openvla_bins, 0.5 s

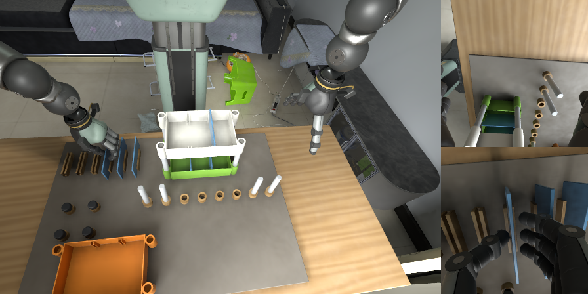R -369 14 720, 3 55 84, 99 -12 4, 12, tips 0 -16 145, 23 15 146, 0 14 146, -23 14 147. L 237 -63 645, -8 56 82, 12 83 -55, 126, tips 0 89 136, 23 -88 138, 0 -88 138, -23 -88 138. Base. Camera 1458, 9 -56 -82

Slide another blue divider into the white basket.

127 132 134 128 128 128 0 128 131 128 128 123 128 128 122 128 128 123 128 128 128 128 128 128 128 255 128 128 128 128 128 128 128 128 128 128 128 128 128 128 128
